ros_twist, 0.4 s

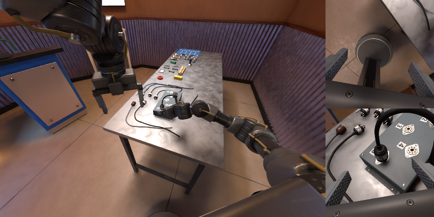R 677 -205 106, 79 19 -58, 23 -97 0, 110. L 457 22 366, 0 0 -100, 0 -100 0, 110. Camera 131 -23 627, 71 -21 -67, -28 -96 0

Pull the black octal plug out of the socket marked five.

right_twist: {linear: {x: 0.007, y: 0.009, z: 0.001}, angular: {x: -0.01, y: -0.01, z: 0.01}}
right_gripper: {position: 0.110}
left_twist: {linear: {x: 0.000, y: 0.000, z: 0.000}, angular: {x: 0.00, y: 0.00, z: 0.00}}
left_gripper: {position: 0.110}
